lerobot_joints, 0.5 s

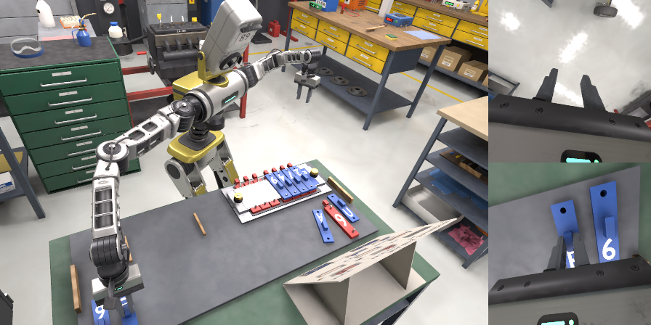R joints 70 93 -83 53 -80 69 -10, 301 -739 38, 18 -10 -98, -50 -87 0, 13. L joints 120 96 -95 125 102 -112 -64, 275 399 184, 0 0 -100, -100 10 0, 40. Torso joints 384. Base. Camera 712 -917 860, -38 68 -63, 84 53 7
{"right_j1.pos": 70.1, "right_j2.pos": 92.5, "right_j3.pos": -82.7, "right_j4.pos": 53.5, "right_j5.pos": -79.5, "right_j6.pos": 68.5, "right_j7.pos": -10.3, "right_grip.pos": 12, "left_j1.pos": 120.0, "left_j2.pos": 96.5, "left_j3.pos": -94.7, "left_j4.pos": 125.1, "left_j5.pos": 102.5, "left_j6.pos": -112.2, "left_j7.pos": -64.4, "left_grip.pos": 37, "t1.pos": 383.9, "forward.pos": 0.0, "left.pos": 0.0, "turn_left.pos": 0.0}

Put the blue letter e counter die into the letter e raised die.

{"right_j1.pos": 73.6, "right_j2.pos": 99.3, "right_j3.pos": -73.7, "right_j4.pos": 71.0, "right_j5.pos": -88.0, "right_j6.pos": 78.9, "right_j7.pos": 2.0, "right_grip.pos": 0, "left_j1.pos": 120.0, "left_j2.pos": 96.5, "left_j3.pos": -94.7, "left_j4.pos": 125.1, "left_j5.pos": 102.5, "left_j6.pos": -112.2, "left_j7.pos": -64.4, "left_grip.pos": 37, "t1.pos": 383.9, "forward.pos": 0.0, "left.pos": 0.0, "turn_left.pos": 0.0}
